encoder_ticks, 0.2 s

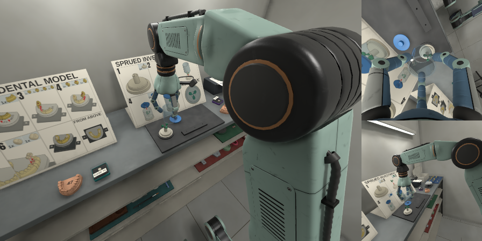R joints 4 6 78 1 82 -120, 484 -34 127, 0 -1 -100, -43 90 -1, 52, tips 0 -34 147, 29 17 146, -29 17 147. Torso joints 70. Base. Camera 79 166 462, 64 -40 -66, -53 -85 0
2098,2122,2940,2055,2979,681,52,0,-34,147,29,17,146,-29,17,147,70,0,0,2048

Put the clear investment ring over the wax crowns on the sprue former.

2070,2110,2959,2052,2973,709,37,0,-25,144,18,11,143,-18,10,143,70,0,0,2048
